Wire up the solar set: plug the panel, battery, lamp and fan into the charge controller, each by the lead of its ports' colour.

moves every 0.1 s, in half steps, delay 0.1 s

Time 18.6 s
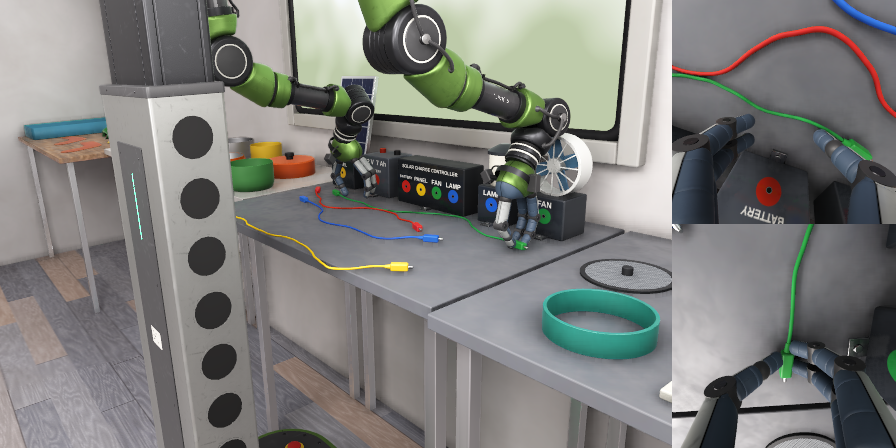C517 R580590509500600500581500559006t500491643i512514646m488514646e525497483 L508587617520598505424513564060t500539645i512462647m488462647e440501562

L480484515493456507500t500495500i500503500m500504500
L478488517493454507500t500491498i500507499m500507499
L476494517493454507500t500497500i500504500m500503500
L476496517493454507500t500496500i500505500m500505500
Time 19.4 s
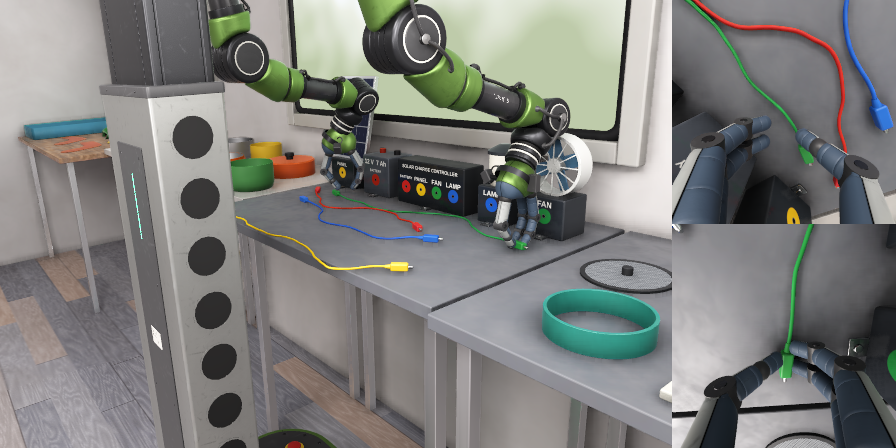C517 R580590509500600500581500559006t500491643i512514646m488514646e525497483 L501584623510599505401509512026t500521644i512478646m488478646e447500568

L476498517493454507500t500504501
L476498517493456509500
L478500517493458507500t500502500
L480498515495462507500i500499500
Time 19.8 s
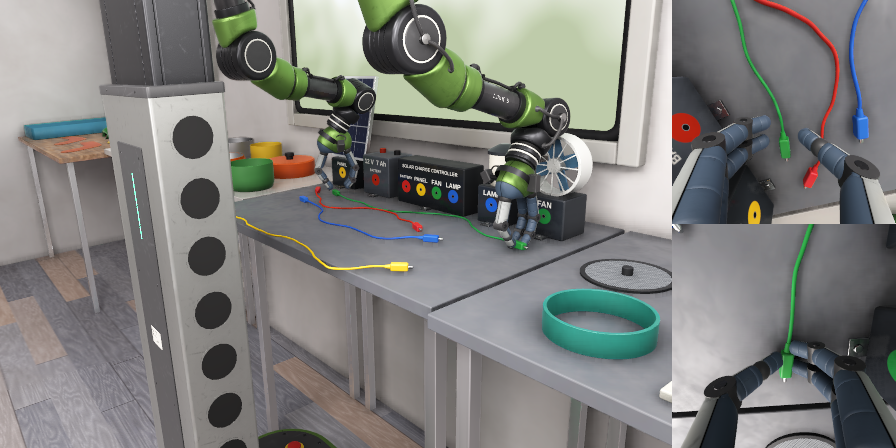C517 R580590509500600500581500559006t500491643i512514646m488514646e525497483 L497584626504600502401504484031t500525645i512477647m488477647e450499573

L485500510497474504500
hold
hold
hold
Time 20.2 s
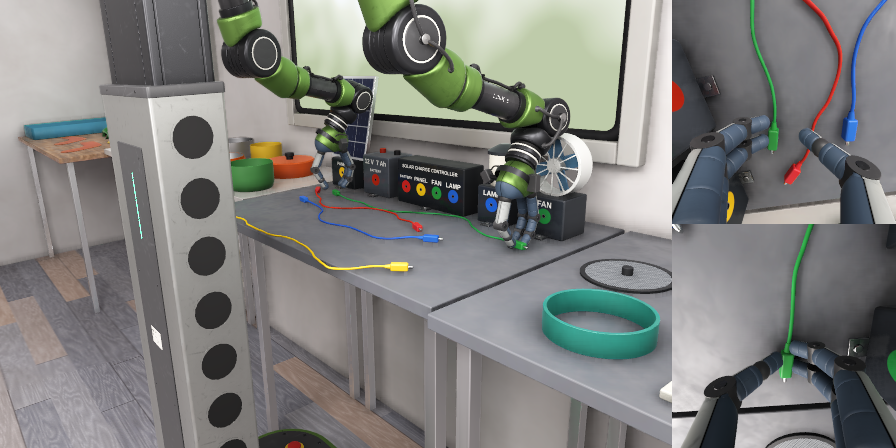C517 R580590509500600500581500559006t500491643i512514646m488514646e525497483 L494584628501600500406501467032t500525645i512476647m488476647e452498577

L501500506500512500500
L502504514500526500500
L504508520500536500500
L504512520500538500500
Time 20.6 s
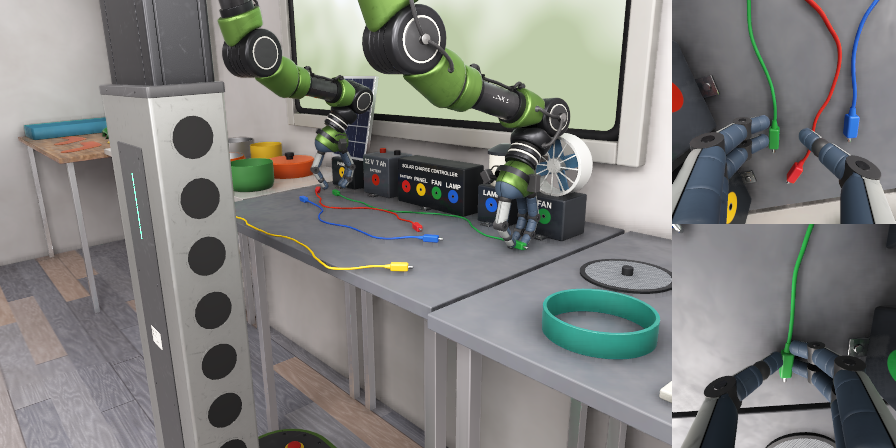C517 R580590509500600500581500559006t500491643i512514646m488514646e525497483 L494584629501600500404501473032t500525645i512476647m488476647e453498577

L504516516502538500500
L501518510502536502500t500496500i500505500m500505500
L500518504502526502500t500495500i500506500m500506500
L500518500t500495500i500506500m500506500
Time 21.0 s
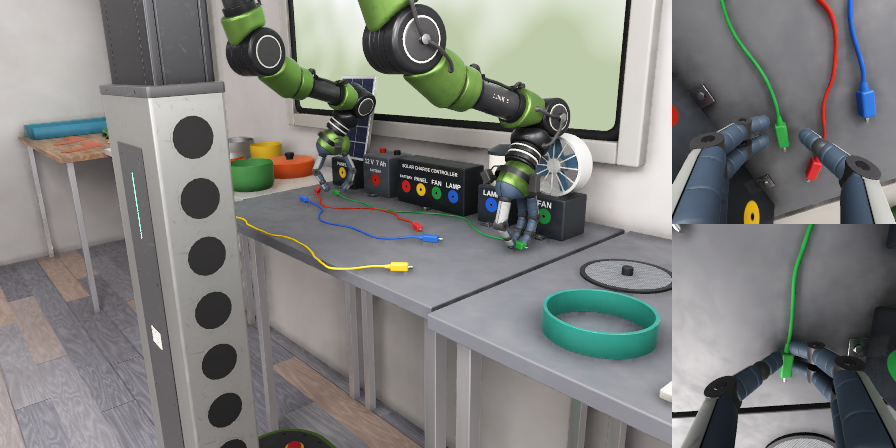C517 R580590509500600500581500559006t500491643i512514646m488514646e525497483 L495587632500600500400500495030t500524645i512477647m488477647e455497578

L500514500t500495500i500506500m500506500
L498510500t500495500i500506500m500506500
Lt500495500i500501500m500506500
L498502498t500495500m500506500
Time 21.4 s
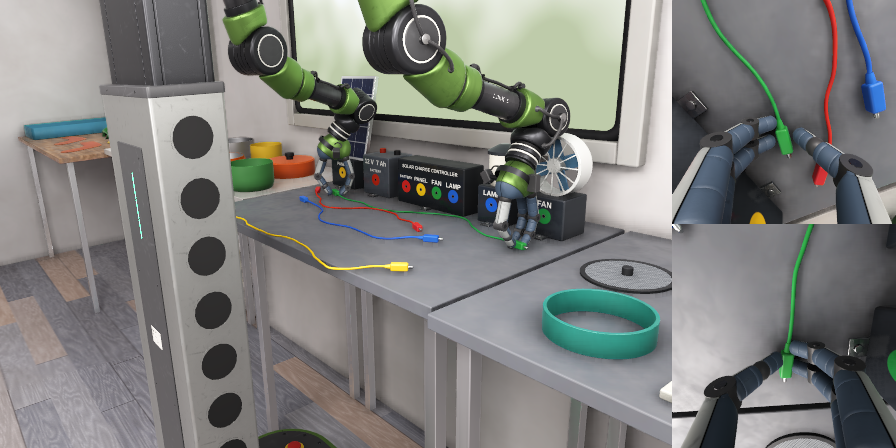C517 R580590509500600500581500559006t500491643i512514646m488514646e525497483 L495590633500600500400500501016t500518645i512484647m488485647e456497579

Lt500495500m500506500
Lt500499500m500506500
Lt500494497i500506498m500506497
Lt500482491i500516494m500515493
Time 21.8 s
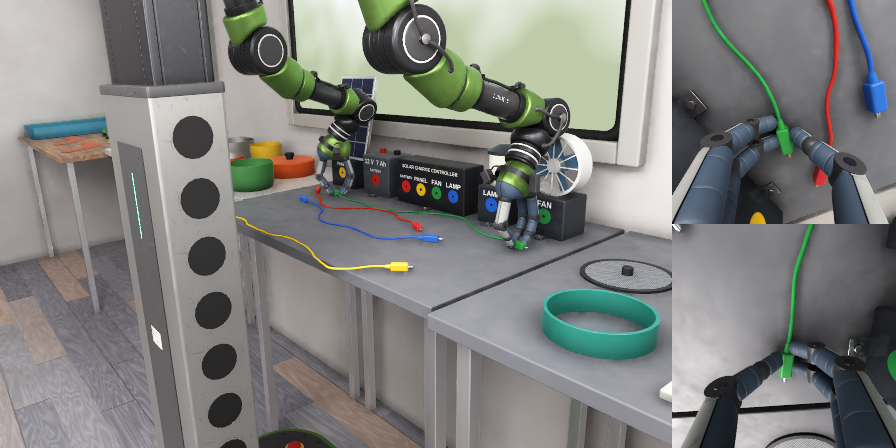C517 R580590509500600500581500559006t500491643i512514646m488514646e525497483 L495590633500600501400500501011t500514646i512484647m488489648e456497579

Lt500472484i500523490m500522488
Lt500470482i500524488m500525486
Lt500472483
R496488499502496498500 L498492496
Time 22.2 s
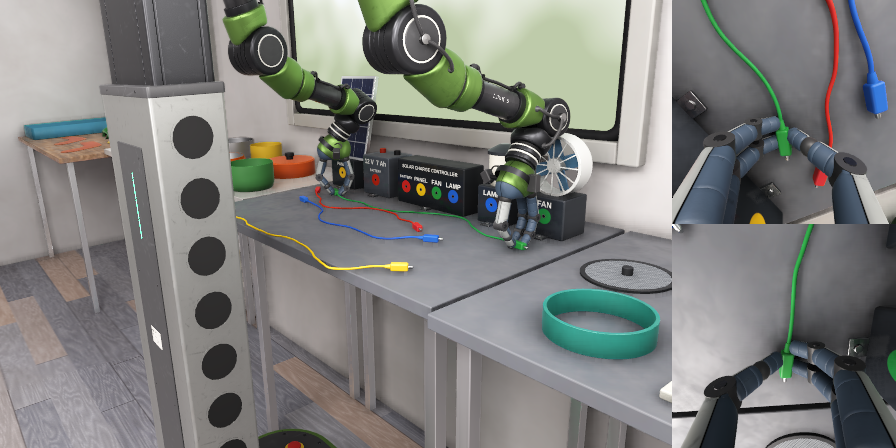C517 R580590509500600500581500559006t500491643i512514646m488514646e525497483 L495590633500600501400500501006t500511644i512487646m488489647e456497579

R493474495505488493500 L497480494500502500500i500523489
R493466495507476491500 L499458490500508498500
R493468495505466493500 L498440484498514498500
R496474497502458498500 L504432467498522498500
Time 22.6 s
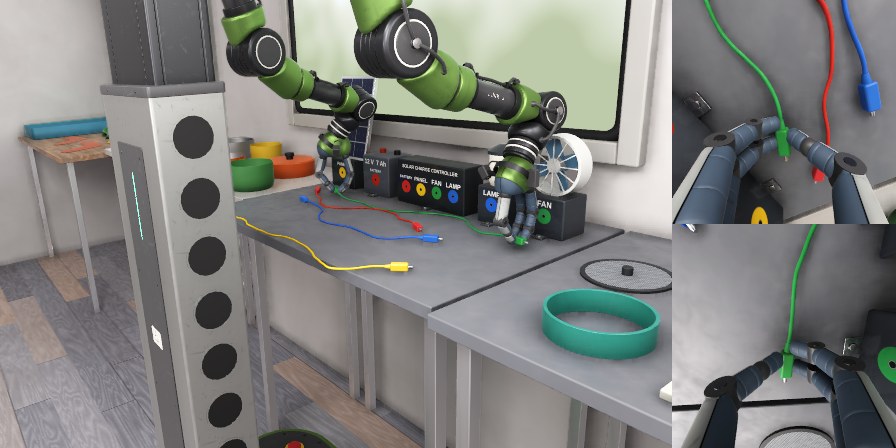C517 R579587509503600502576497564005t500492643i512514646m488514647e520499481 L495587632500600500400500503005t500510643i512488646m488489647e454498577

R498478498500454500500 L514434452498530498500
R500482498498452500500 L526448434500534498500
R500484500498452502500 L535464423500536498500
R502484502500452502500 L538478417498536498500
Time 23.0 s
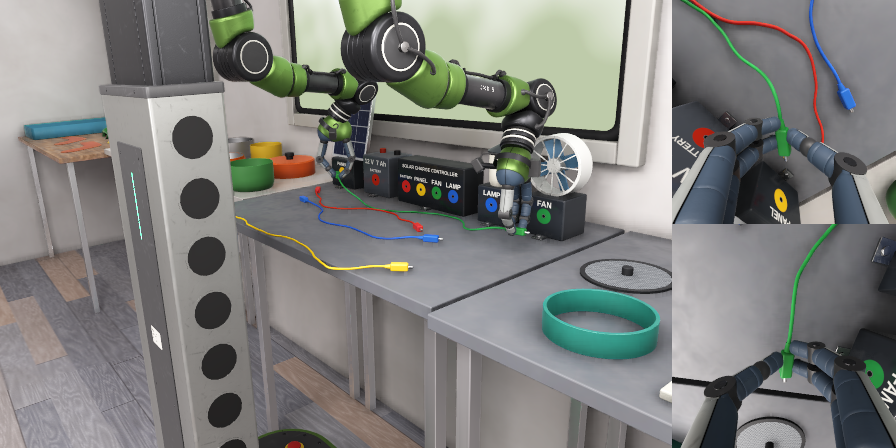C517 R579583508503600504556495582005t500492643i512514646m488514647e516500479 L497576625501600499402501519005t500510643i512488646m488489647e448500570

R502484502500454502500 L540488414498536498500
R504484501500454502500 L542492416498536496500
R506486503498454502500 L544494416498536496500
R509490507500452502500 L548494417498534496500
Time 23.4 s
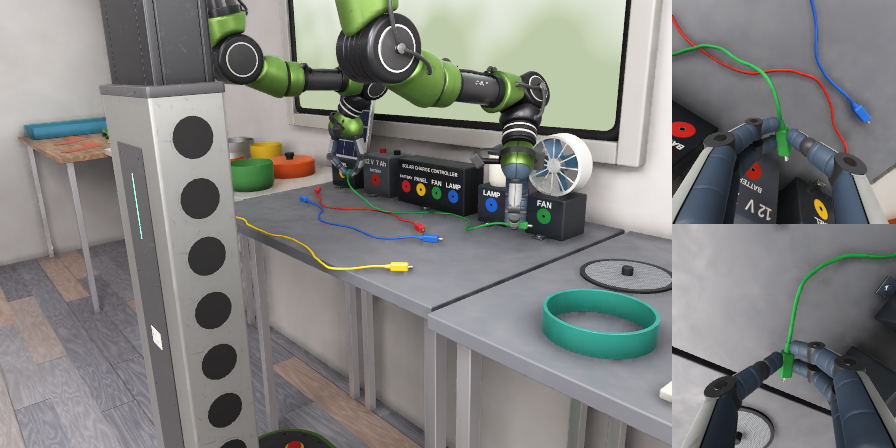C517 R580580509500600504530496595005t500492643i512514646m488514647e514500479 L505573610502600498409502540005t500510643i512488646m488489647e444501564

R511492509500452502500 L550496419498534496500
R511494507502452500500 L553498421498536496500
R511494507502454500500 L555498423498536498500
R511496507504454500500 L557498424498536498500
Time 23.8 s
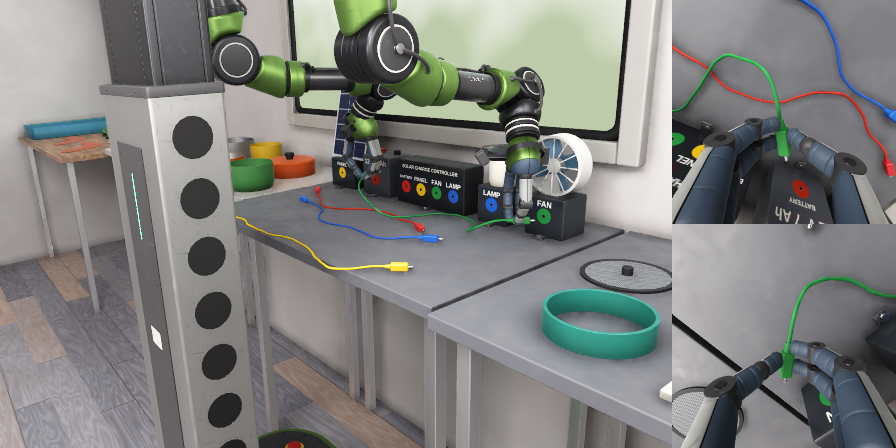C517 R582579510498600504501496600005t500492643i512514646m488514647e513500479 L514572595503600497420504559005t500510643i512488646m488489647e445501562

R513496508504454500500 L559498426498536496500
R511498509504452500500 L562500430496536497500
R511500509502452500500 L564504434496536497500
R511502509502452500500 L572512445498534496500
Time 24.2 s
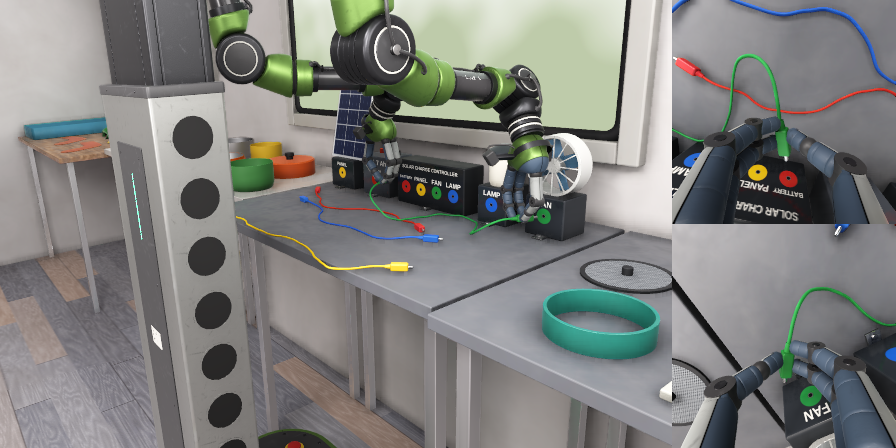C517 R584578512496600505473494596005t500492643i512514646m488514647e512500478 L524572582503600495435506576005t500510643i512488646m488489647e450500561

R511502509502454498500 L575520456498534496500
R511504509504454498500 L574530477498532498500
R511506509504454500500 L564534498498528498500
R513508510502460500500 L550532510500520498500
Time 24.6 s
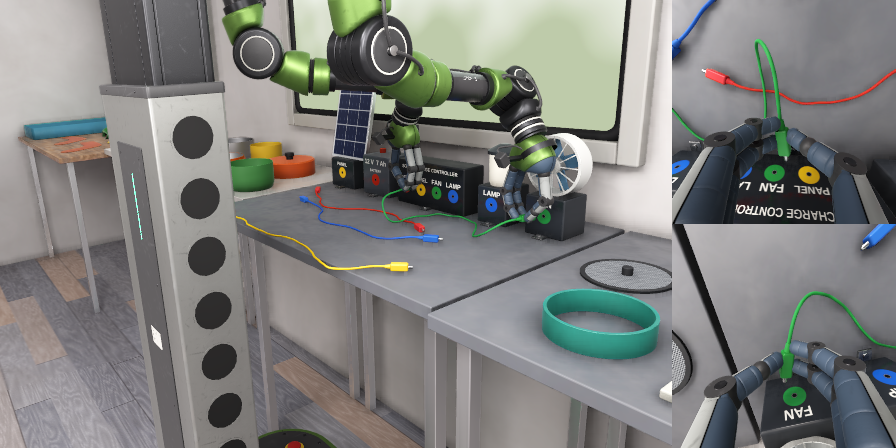C517 R586579513495600505446493584005t500492643i512514646m488514647e511501477 L538576574503600493452508587005t500510643i512488646m488489647e460498560

R518512512502468500500 L534526514500512498500
R513510510502478498500 L517516510500506498500
hold
R500500502
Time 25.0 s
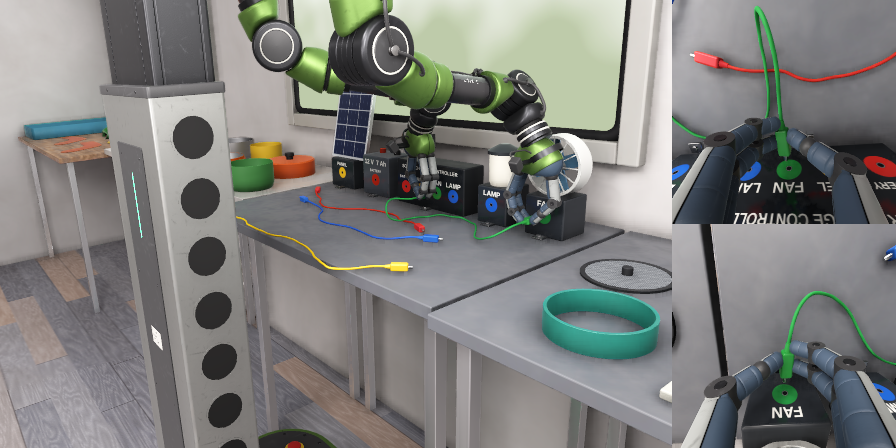C517 R589581515493600505429492570005t500492643i512514646m488514647e511500478 L545581576503600492461508592005t500510643i512488646m488489647e469495560

hold
L498498498
R498498500
R503498506500502502500 L504498503
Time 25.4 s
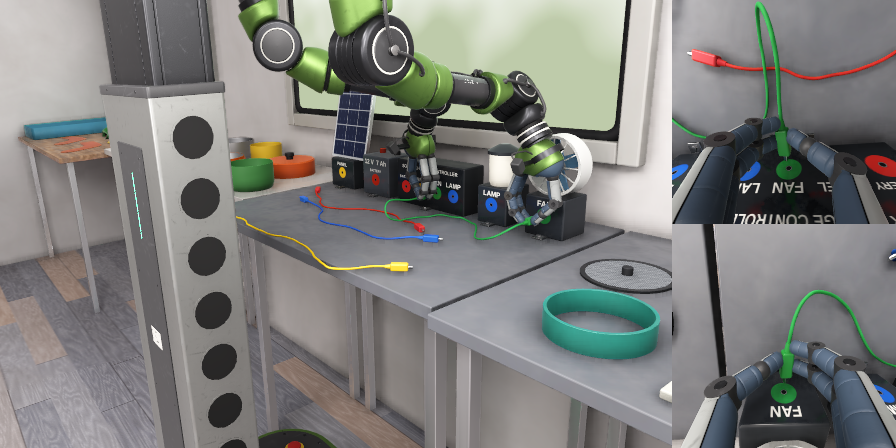C517 R590581515494600505428492569005t500492643i512514646m488514647e511500478 L545581576503600492461509592005t500510643i512488646m488489647e469495560

R511498511 L509500511500496500500
R516498514 L512500515
R516498514 L514500514
R516498514 L516498514
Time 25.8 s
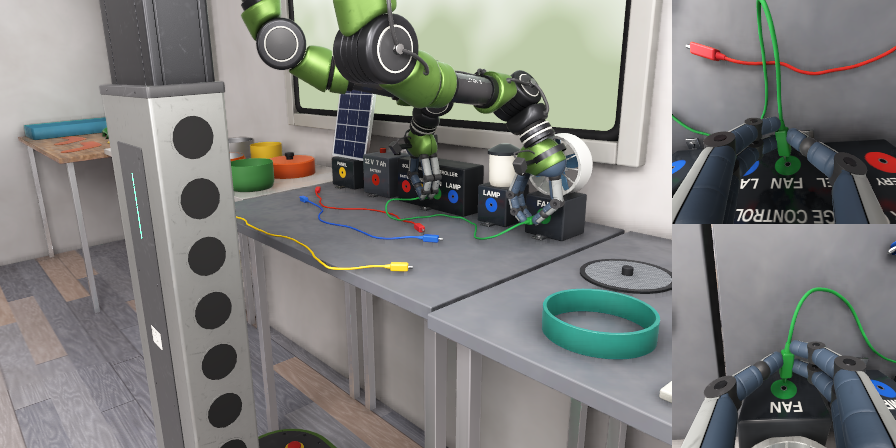C517 R591581517493600505429491570005t500492643i512514646m488514647e514500479 L547581577503600492460509591005t500510643i512488646m488489647e471494561

R516496514 L518496514
R522494517 L520494516
R529494523 L529494521
R529496523 L529494521
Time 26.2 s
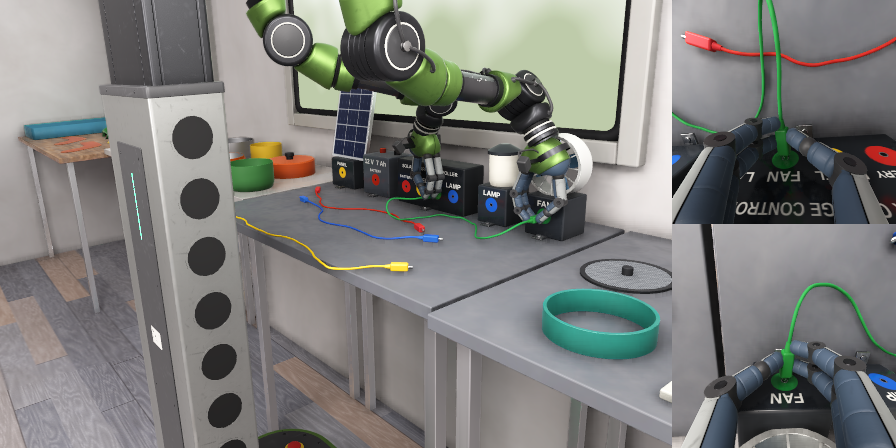C517 R593581518492600505429491570005t500492643i512515646m488514647e517499482 L549581579503600492460509591005t500510643i512488646m488488647e475493562

L527494519
hold
R518496514502502498500 L518496512
hold
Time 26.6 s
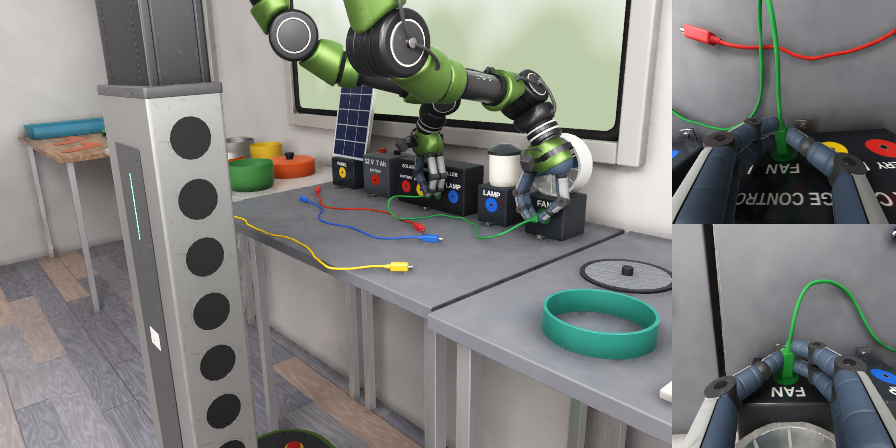C517 R595581519492600504429491570005t500492643i512515647m488514647e519498483 L550581580502600491460509591005t500510643i512487646m488488647e478491563

Ri500475488m500475488 Lt500474485m500527486
R511496511t500521488i500479490m500479490 L511498507t500479489i500520491m500523489
R500498502t500507496i500490495m500490495 L502498502t500492497i500508497m500510495
R498498500t500492502i500501499m500501499 L500498498t500506502i500497500m500497499
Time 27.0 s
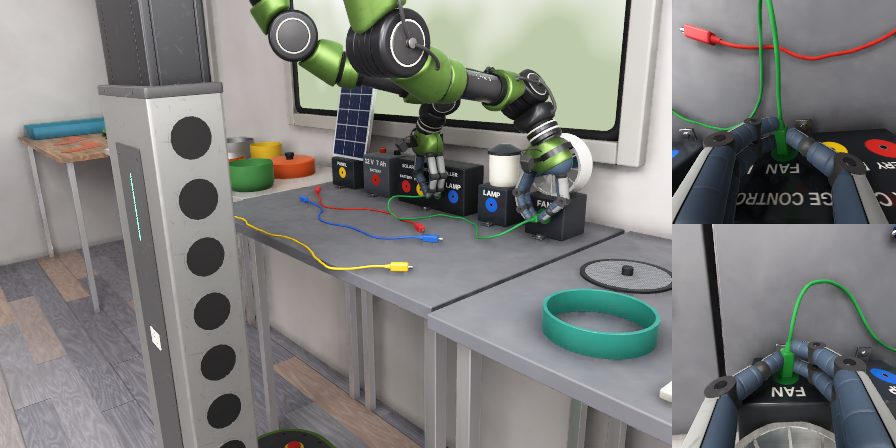C517 R595581519492600505429491570006t500492643i512515647m488515647e519498483 L550581580502600492460509591006t500510643i512487646m488488648e478491563

R498498500t500489503i500503500m500504500 Lt500510502i500495500m500494499
R496488499t500488503i500504500m500504500 L498492498t500510503i500495501m500494499
R491474495t500493501 L491482495t500507502i500495501
R473458493500508500500t500498500i500502500m500501500 L481470494500498500500t500502501m500498500
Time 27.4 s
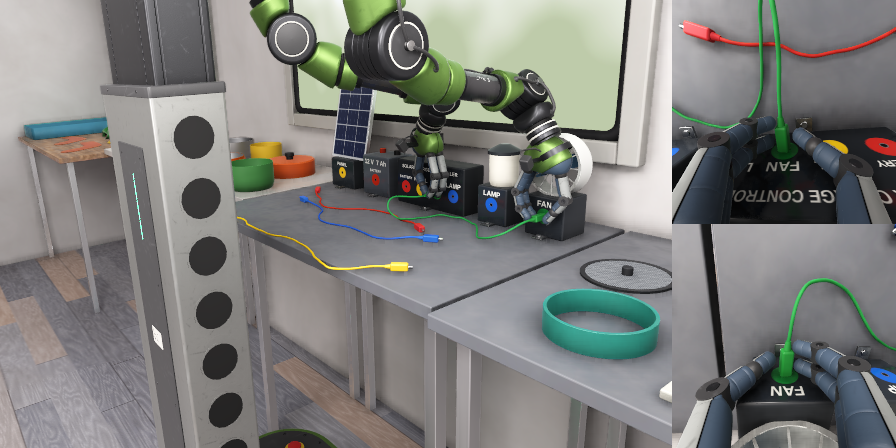C517 R595580519492600505429491570021t500481646i512519647m488518647e518499482 L551581580503600492459509591021t500519646i512482647m488482646e476492562

R451450496500520500500t500499500i500502500m500502500 L471460496500496500500t500501500m500499500
R440456503500532500500t500495500i500505500m500505500 L457458509500492500500t500503499i500497500m500496500
R437470512498540500500 L441466526500488500500
R442482517498544500500t500497500 L429476541500484502500
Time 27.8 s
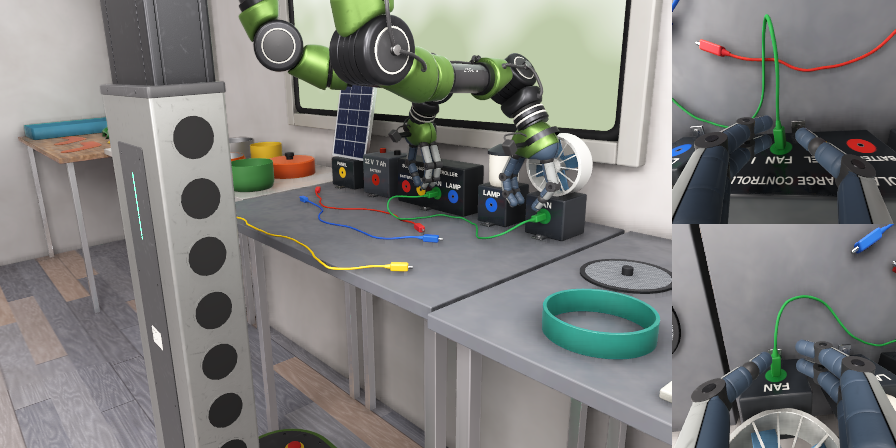C517 R587573519494600506439491579028t500477646i512522646m488521647e512500479 L545574580504600492457509590026t500522646i512479647m488479646e469495562

R444490521498544500500 L428486549502482502500t500501500m500499500
R446494523500546500500 L428492553502480502500
R446496523502546500500 L428494553502480502500
R446496523504544500500 L430496555502478502500
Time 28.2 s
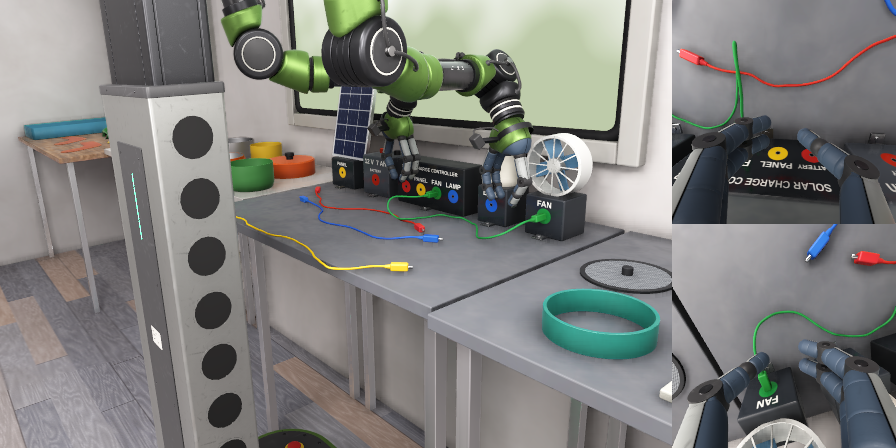C517 R577571523496600507463492593032t500475646i512524646m488524647e509501478 L533572589504600493447508584029t500524645i512478647m488477647e457499563

R446498523508544497500 L433496557502478502500
R448498523511544495500 L435498561502478504500
R451498524513542494500 L435498562502478504500
R451500524515542494500 L437498564502478502500
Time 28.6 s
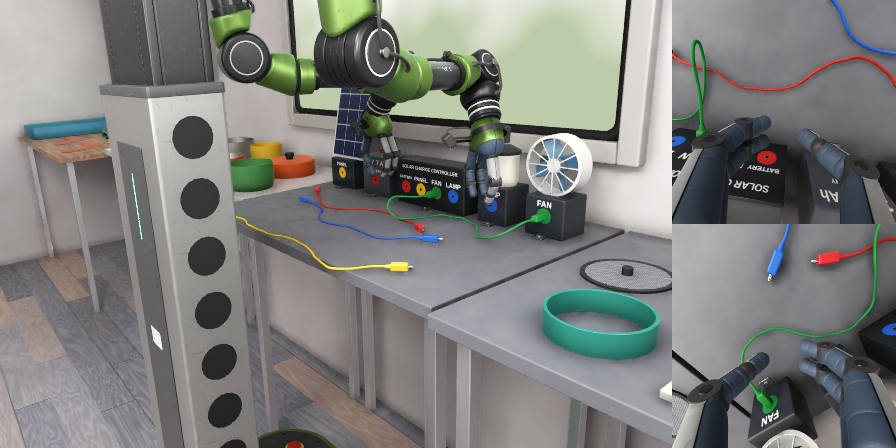C517 R568571527502599512489488599032t500475646i512524646m488524647e506501477 L521571600503600495436506576029t500524645i512478647m488477647e450500563

R451500526516542496500 L437500564502478502500
R451502526516542498500 L439500564502480502500
R451502528514542500500 L439500564502480502500
R451504528510544503500 L442502566502478502500
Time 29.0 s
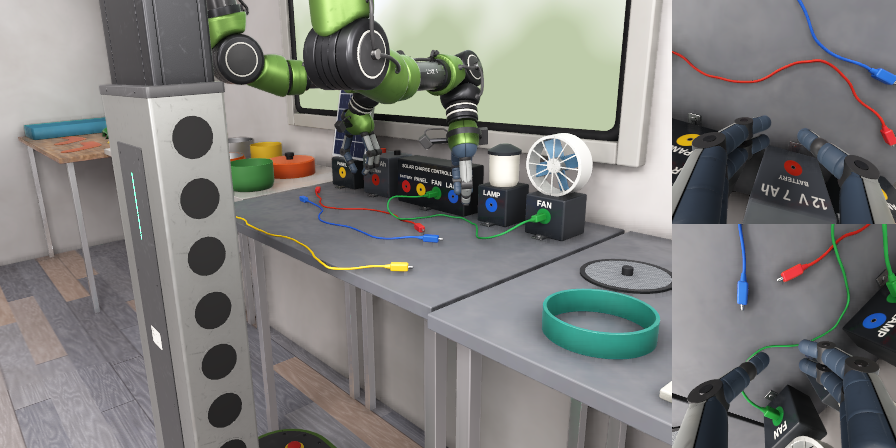C517 R560571532509598520514479597032t500475646i512524646m488524647e502502473 L510571611503600496426505567029t500524645i512478647m488477647e445501564

R451504528509544505500 L442502566504478501500
R453508528507546507500 L442504566504478503500
R453512528505544507500 L442504566502478504500
R455518526503544510500 L442508566502478502500
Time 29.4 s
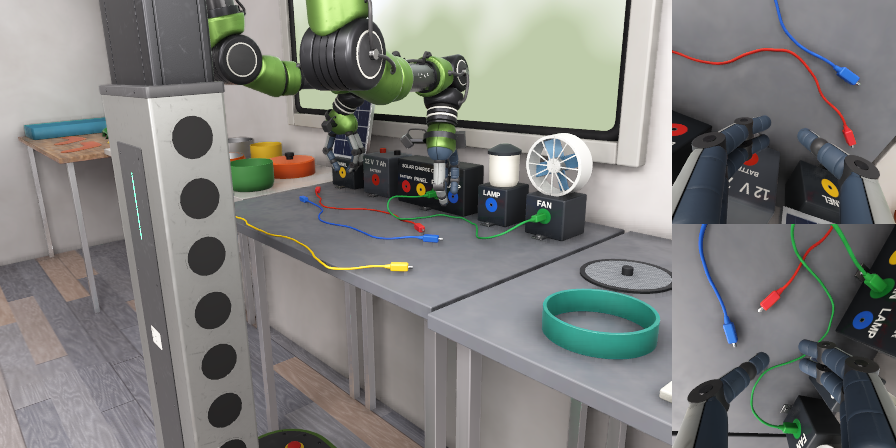C517 R551572538512597522541475588032t500475646i512524646m488524647e501502472 L500572623502600498418503557029t500524645i512477647m488477647e444501565

R457524526503544510500 L442512566502478502500
R463526523498542512500 L443520563502480502500
R468526520490540515500 L445528561502480504500
R474526519484538518500 L452534552502480502500
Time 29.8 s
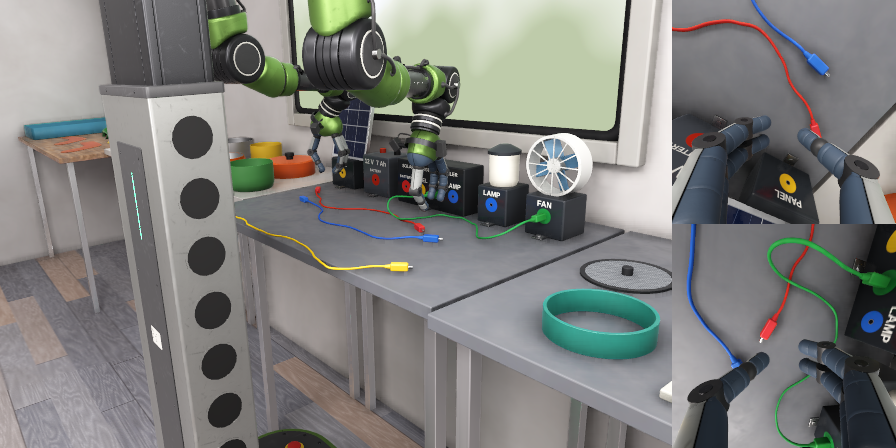C517 R544577542512598518564478574032t500475646i512524646m488524647e502502474 L490575635502600498411502546029t500524645i512477647m488477647e444501568

R476528517482536518500 L461538545504482501500
R480526515482532516500 L470538532502484502500
R481522512484528514500 L477532525502488502500
R487514508489520509500 L484520514
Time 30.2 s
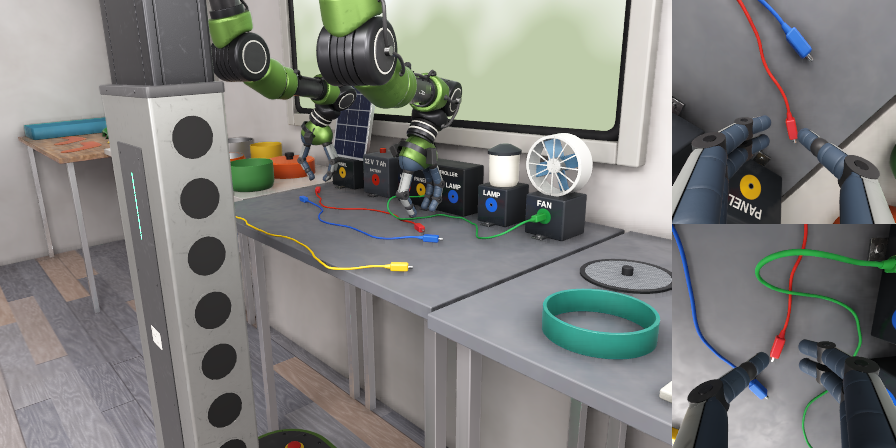C517 R540582545504600506580493560032t500475646i512524646m488524647e507501481 L483582643501600499407501536029t500524645i512477647m488477647e446500573

hold
R496502499
L500498498
hold
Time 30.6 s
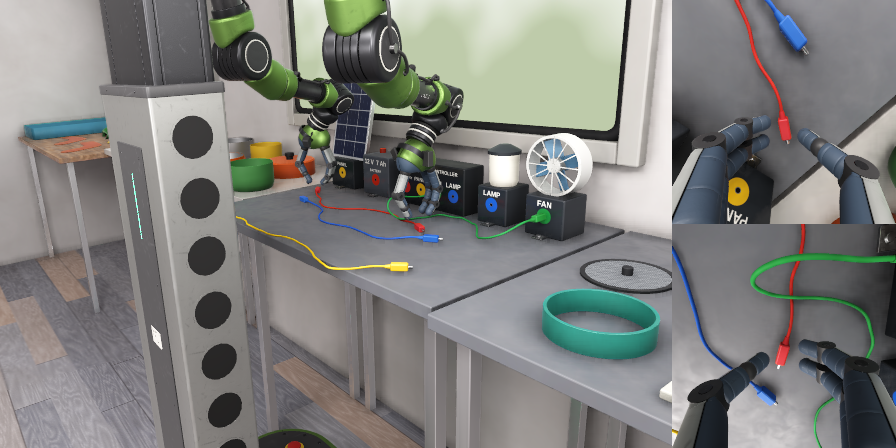C517 R539583546502600502584498554032t500475646i512524646m488524647e509500485 L482584645500600500406500534029t500524645i512477647m488477647e447499575

hold
hold
R502510498500500502500 L500508498500498500500
R503520496498498502500t500505500i500496500m500496500 L500518496t500496500i500505500m500504500
R503528496m500495500 L500526496t500495500i500506500m500505500
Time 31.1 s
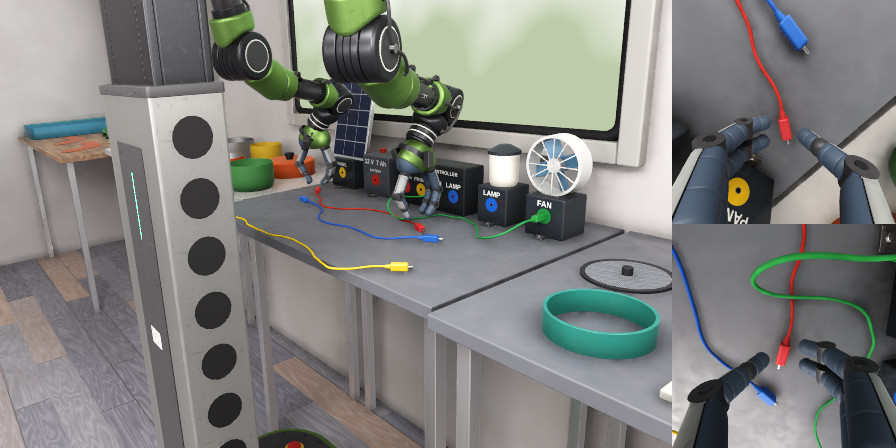C517 R539584546501600502584498554032t500475646i512524646m488524647e509500485 L482584645500600500406500534029t500524645i512477647m488477647e447499575

R504530498498498502500t500505500i500496500m500495500 L500528496500498500500i500506500m500505500
R502526498t500505500i500495500m500495500 L498524496t500495500i500506500m500505500
R500518498t500505500m500495500 L498518498t500495500i500506500m500505500
R498510498t500505500i500495500m500495500 Lt500495500i500506500m500505500
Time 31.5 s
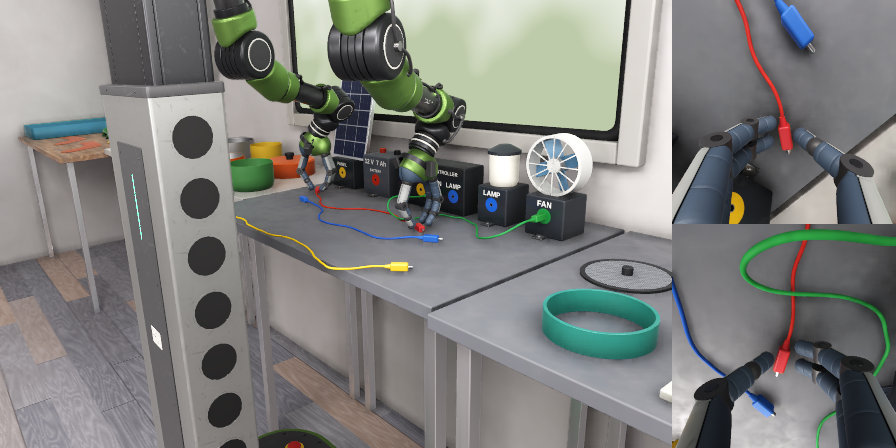C517 R539589546500600500583500555021t500481646i512519646m488518647e511499488 L482589644500600500405500532018t500518645i512484647m488483647e449499577

Rt500505500i500495500m500495500 L500502498t500495500i500506500m500505500
Rt500505500i500495500m500495500 Lt500501500i500501500m500505500
Rt500506500i500499500m500495500 Li500500499m500505500
Rt500501500i500501500m500497500 Lt500493497i500507497m500504498
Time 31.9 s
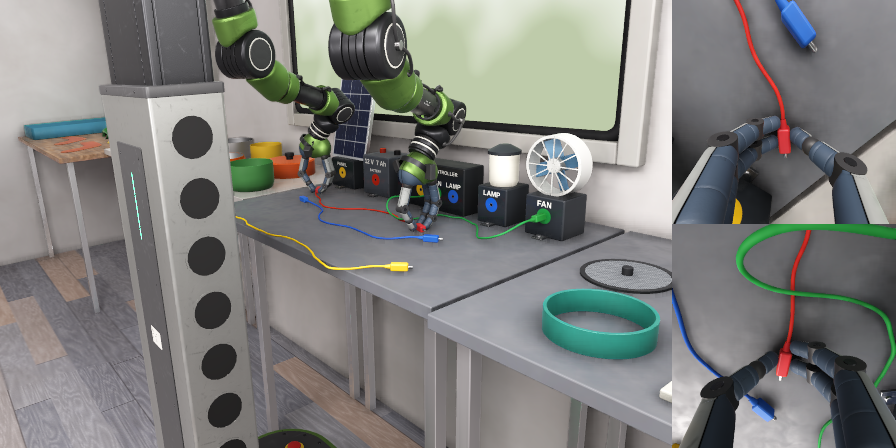C517 R539590545499600500583500555011t500486646i512515647m488513647e511499489 L482590644501600500405501532010t500515646i512488648m488488647e449499577

Rt500512494i500490496m500491496 Lt500480491i500516493m500511494
Rt500524487i500481492m500483491 Lt500470484i500523489m500519490
Rt500531481i500475488m500476487 Lt500469482i500525487m500523488
R500494498502498498500 L498496498t500471483
